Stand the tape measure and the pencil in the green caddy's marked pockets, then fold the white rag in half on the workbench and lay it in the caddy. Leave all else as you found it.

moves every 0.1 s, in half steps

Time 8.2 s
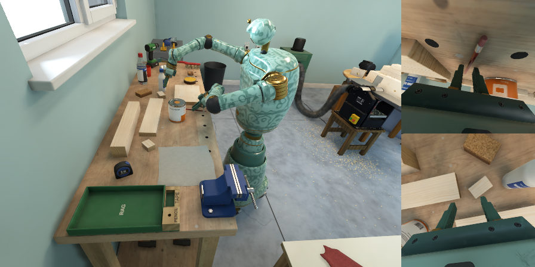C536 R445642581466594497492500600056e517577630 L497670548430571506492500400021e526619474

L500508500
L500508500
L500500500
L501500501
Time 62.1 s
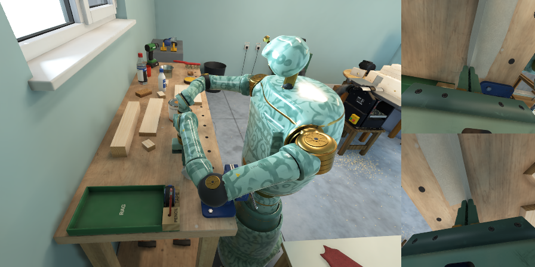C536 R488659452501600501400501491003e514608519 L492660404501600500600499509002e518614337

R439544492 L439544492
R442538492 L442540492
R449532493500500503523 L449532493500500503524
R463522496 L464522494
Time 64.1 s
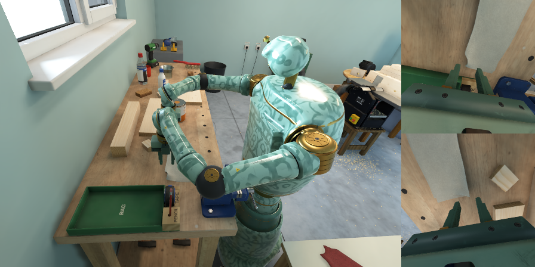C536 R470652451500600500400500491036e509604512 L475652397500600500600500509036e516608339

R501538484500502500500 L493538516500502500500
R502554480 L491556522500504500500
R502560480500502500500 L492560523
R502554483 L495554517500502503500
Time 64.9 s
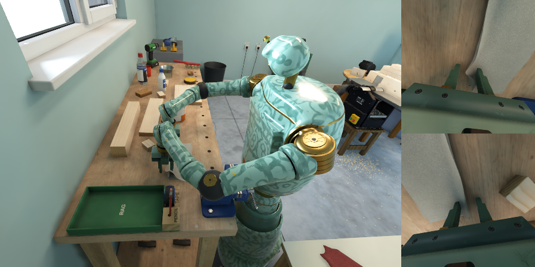C536 R470671447500600500400500494036e510616507 L473672403500600500600500506036e518621347

hold
hold
R500502500500500500464 L501502499500500500464
hold
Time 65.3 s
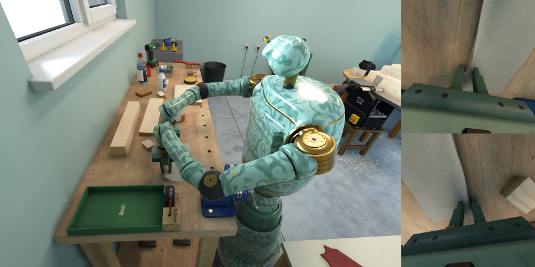C536 R470671446500600500400500493005e510616507 L473672403500600500600500506006e519621347

hold
hold
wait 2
R501490501e500502503 L499490499
R500478503 L499478499501500499500
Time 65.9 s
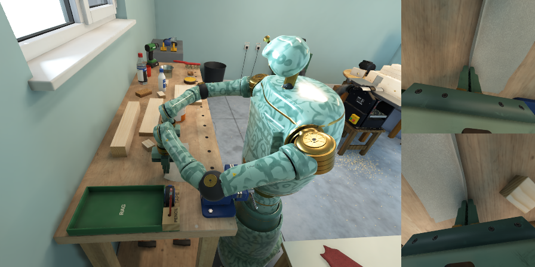C536 R470670447500600500400500493003e510616507 L473671403500600500600500506002e518621347

R499468501500502500500 L497466497501502499500
R499458499500504500500 L496458496500504500500
R498442496501506501500 L491444495500506500500
R497428492501508501500 L484428493500508500500
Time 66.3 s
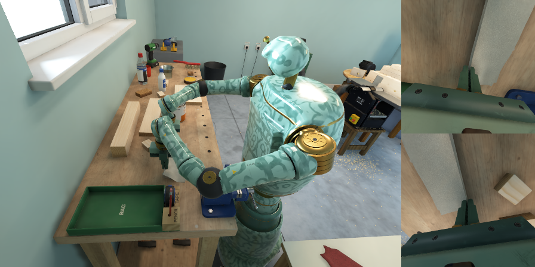C536 R470661446500600500400500496003e508611507 L471662402500600501600500504002e516616346

R495418490500510500500 L481416491499510499500
R497414492499510499500 L481412491499510499500
R497414492500510500500 L481414494500510500500
R497422492501510499500 L483422492499510501500
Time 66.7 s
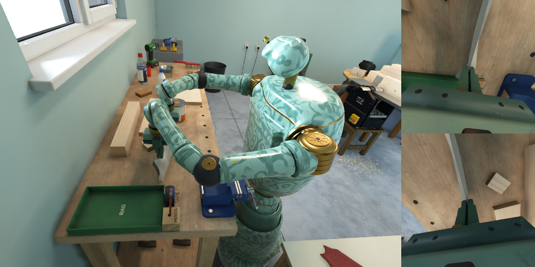C536 R469643444499600500400499503003e506598506 L467644400501600500600499496002e513603347

R498440493501508499500 L487440493499508501500
R500460494500506500500 L491460495500506500500
R500480497 L496480499
R500492500
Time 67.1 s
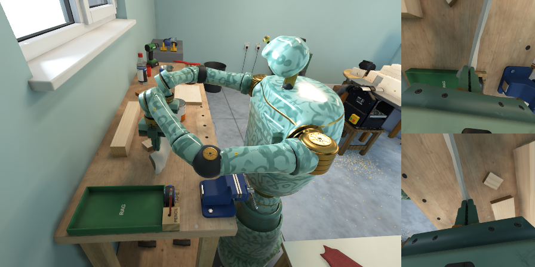C536 R468634443500600500400500508003e505591504 L465635399500600500600500492002e513597348

L500498500
hold
hold
R501496487493514499500 L486496492500510506500
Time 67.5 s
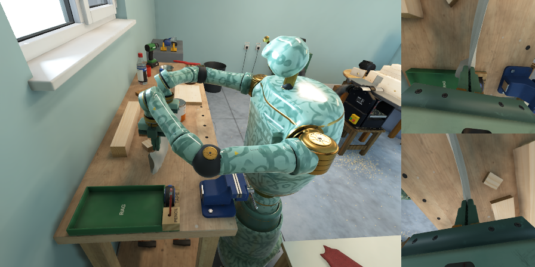C536 R468634443500600500400500508003e505591504 L465635399500600500600500492002e513597348

R500494473487528499500 L468492484499522510500e500514508
R499492463483538498500 L457490479498530511500
R499494460479542497500 L451492476498534514500
R498496458476544497500 L447492475499536516500
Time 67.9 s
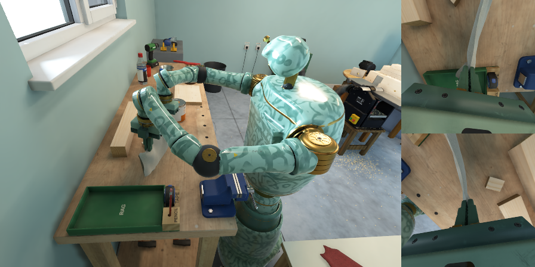C536 R468633436500599488406504533003e505591504 L456633395493600500596507472002e513599350

R498496455477544495500e498518496 L445494477496538516500
R495496452477544492500 L445496477496538516500
R494496451477544492500 L447496478495538517500
R494498448477544490500 L445496479495536517500
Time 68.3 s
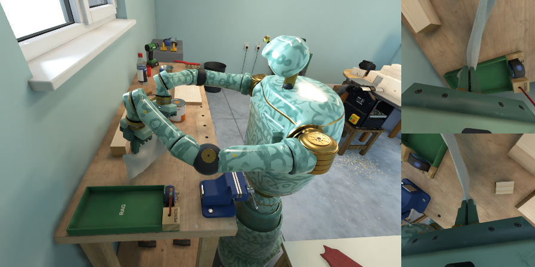C536 R467632426499596472422516560003e504595502 L444632390483599501583515446002e512600353

R494498448476542488500 L447498481493536516500
R492498446477542487500 L450498481492536517500
R492500446475542485500 L451498482491536519500
R492498444475540482500 L454498485491536516500
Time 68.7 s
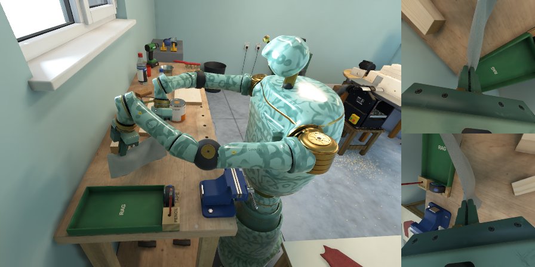C536 R465632414497590457447535577003e504597499 L433632386473596502564519426002e512598356

R491498442475540482500 L456498486491536516500
R492498441475540480500 L460496487489536517500
R494500439475538480500 L464496486486534517500
R495500438475536477500 L468498487486534517500
